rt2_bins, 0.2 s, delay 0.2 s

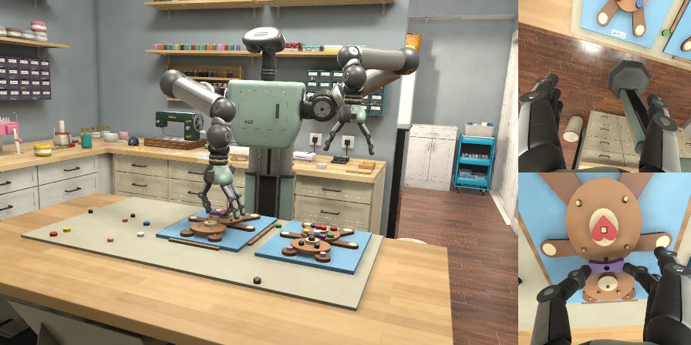R 594 -39 938, 2 0 -100, 17 99 1, 46, tips 0 -29 145, 23 78 145, 0 34 146, -23 78 145. L 373 351 1133, 0 0 -100, 0 -100 0, 126, tips 0 76 145, 23 -74 147, 0 -74 147, -23 -74 147. Base. Camera 1864 349 1324, -96 -20 -19, -21 98 4

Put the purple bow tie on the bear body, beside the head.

0 127 128 125 128 128 128 192 128 128 128 128 128 128 128 128 128 128 128 128 128 128 128 128 128 128 0 128 128 128 128 128 128 128 128 128 128 128 128 128 128 128
